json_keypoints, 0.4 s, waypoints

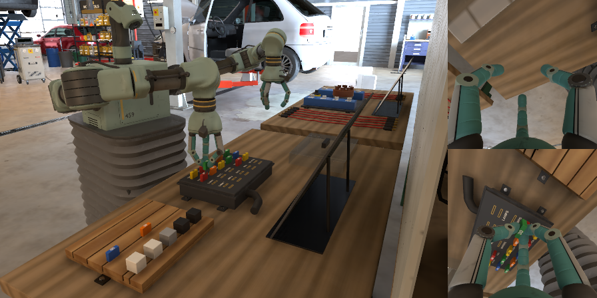R 499 -52 978, 0 0 -100, -97 -24 0, 2, tips 0 -13 144, 4 6 144, -5 6 143. L 360 441 1041, 0 0 -100, 24 -97 0, 71, tips 0 43 146, 37 -22 146, -37 -22 146. Base. Camera 1135 -645 1334, -65 68 -34, 72 69 -1
{"right": {"points": [499.3, -52.1, 1098.2, 510.0, -49.9, 978.2, 488.5, -55.1, 978.2], "thumb": [0.0, -12.6, 144.4], "index": [4.4, 5.5, 144.0], "middle": [-4.9, 5.6, 143.4]}, "left": {"points": [359.9, 441.2, 1160.9, 370.8, 397.1, 1040.9, 348.7, 485.2, 1040.9], "thumb": [0.0, 43.4, 146.5], "index": [37.5, -21.9, 146.3], "middle": [-37.5, -21.9, 146.3]}, "base": [0.0, 0.0, 0.000]}

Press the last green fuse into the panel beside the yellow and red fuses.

{"right": {"points": [482.2, 53.8, 1094.1, 514.8, 61.9, 974.2, 449.5, 46.1, 974.1], "thumb": [0.0, 22.1, 117.6], "index": [-32.4, -18.9, 99.1], "middle": [30.6, -18.3, 100.0]}, "left": {"points": [359.9, 441.2, 1160.9, 370.9, 396.9, 1040.9, 348.7, 485.3, 1040.9], "index": [37.8, -22.0, 146.3], "middle": [-37.8, -22.0, 146.3]}, "base": [-0.1, 0.2, 0.000]}
